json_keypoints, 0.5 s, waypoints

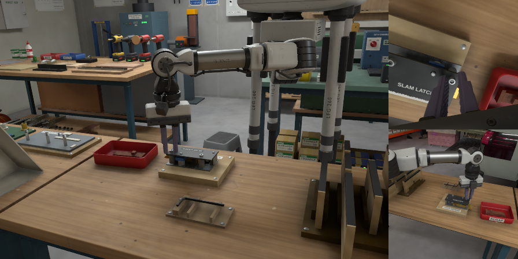R 820 -136 64, 0 0 -100, 63 -78 0, 15. Base. Camera 1494 338 404, -81 -48 -33, -50 87 -4
{"arm": {"points": [819.7, -136.8, 184.4, 808.7, -122.6, 64.4, 830.8, -149.9, 64.3]}, "base": [0.0, 0.0, 0.000]}

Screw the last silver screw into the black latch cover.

{"arm": {"points": [819.3, -136.8, 184.4, 807.0, -139.5, 64.4, 832.5, -133.7, 64.5]}, "base": [0.0, 0.4, 0.000]}
